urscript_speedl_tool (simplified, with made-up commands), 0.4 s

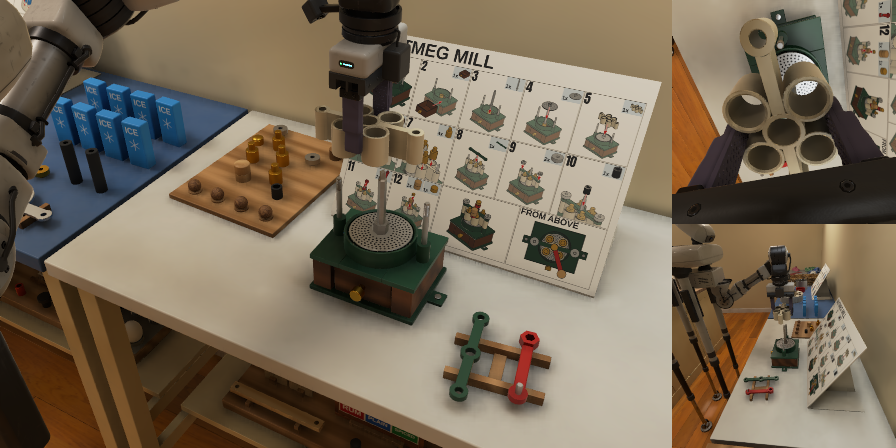R 34 400 729, 0 100 0, 48 0 88, 64. Base. Camera 645, -1 60 80, 100 1 0

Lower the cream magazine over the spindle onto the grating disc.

speedl(in_tool([-0.044, 0.012, 0.119, 0.00, 0.00, 0.00]), a=5)
rq_move(128)
set_base([0.000, 0.000, 0.000])
